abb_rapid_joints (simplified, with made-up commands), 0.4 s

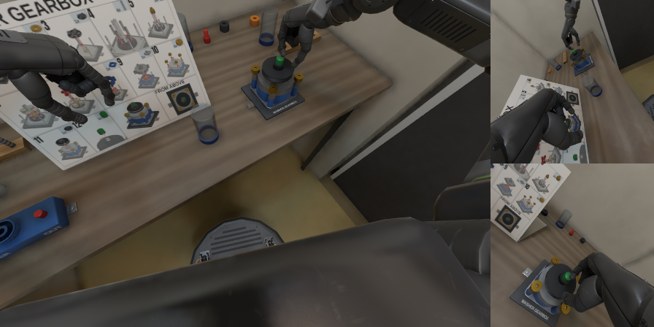R joints 102 62 -82 113 77 -64 30, 512 -216 144, 5 2 -100, 90 42 6, 16, tips 15 24 125, 15 67 125, 6 43 74, -10 40 66, -22 39 60. L joints 82 63 -43 128 98 -84 10, 376 189 198, 1 0 -100, -59 81 -1, 21, tips 15 -21 125, 15 -72 126, 6 -43 74, -10 -40 66, -21 -39 60. Torso joints 209. Base. Head -12 59. Camera 114 -13 451, 40 -11 -91, -20 -98 3
T_ROB_R: MoveAbsJ [101.7,61.8,-82.5,113.3,77.5,-64.1,29.8], v10, fine, tool0;
T_ROB_R: g_MoveTo 16.1;
T_ROB_R: Set_thumb [14.6,24.2,124.7];
T_ROB_R: Set_index [14.9,67.3,124.7];
T_ROB_R: Set_middle [6.1,43.4,74.2];
T_ROB_R: Set_ring [-10.1,40.0,65.8];
T_ROB_R: Set_little [-21.6,39.1,59.6];
T_ROB_L: MoveAbsJ [81.6,63.2,-42.6,127.7,98.4,-83.7,10.5], v10, fine, tool0;
T_ROB_L: g_MoveTo 21.4;
T_ROB_L: Set_thumb [14.6,-21.3,124.7];
T_ROB_L: Set_index [15.3,-72.1,125.6];
T_ROB_L: Set_middle [5.8,-43.2,74.2];
T_ROB_L: Set_ring [-9.6,-39.8,65.8];
T_ROB_L: Set_little [-21.3,-39.2,59.5];
Set_torso [209.1];
Set_base [0.0,0.0,0.0];
Set_head [-11.9,58.9];

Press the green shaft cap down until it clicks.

T_ROB_R: MoveAbsJ [103.9,60.3,-81.3,111.5,81.4,-69.1,28.5], v30, fine, tool0;
T_ROB_R: g_MoveTo 18.1;
T_ROB_R: Set_thumb [14.8,24.4,124.7];
T_ROB_R: Set_index [15.5,71.0,126.8];
T_ROB_R: Set_middle [6.0,43.3,73.6];
T_ROB_R: Set_ring [-10.1,39.9,65.8];
T_ROB_R: Set_little [-21.3,39.1,59.6];
T_ROB_L: MoveAbsJ [81.9,63.1,-42.5,127.7,98.6,-83.9,10.6], v10, fine, tool0;
T_ROB_L: Set_thumb [14.7,-21.1,124.7];
T_ROB_L: Set_index [15.2,-71.9,125.5];
T_ROB_L: Set_middle [5.7,-43.3,74.4];
T_ROB_L: Set_little [-21.1,-39.2,60.1];
Set_torso [208.0];
Set_base [0.2,-0.1,0.0];
